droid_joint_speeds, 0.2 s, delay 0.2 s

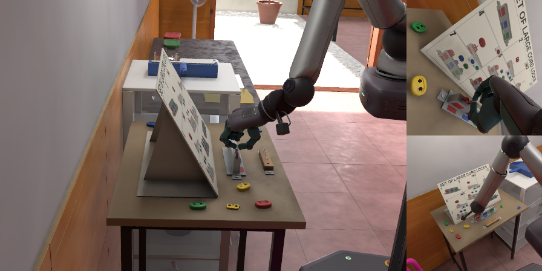R joints -41 50 10 103 88 -49 -67, 481 278 841, 15 -36 -92, 99 12 11, 0, tips 18 36 107, 19 53 108, 7 43 73, -10 40 65, -22 39 59. Torso joints 696. Base. Camera 359 1542 1373, 15 -92 -37, -98 -18 4

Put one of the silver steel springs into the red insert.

[-0.24, 0.27, -0.05, -0.32, 0.20, -0.57, -0.47, 1.00, 0.000, 0.000, 0.000, 0.000, 0.000, 0.000, 0.000, 0.000, 0.000, 0.000, 0.000, 0.000, 0.000, 0.000, 0.000, 0.000, 0.000, 0.000, 0.00]
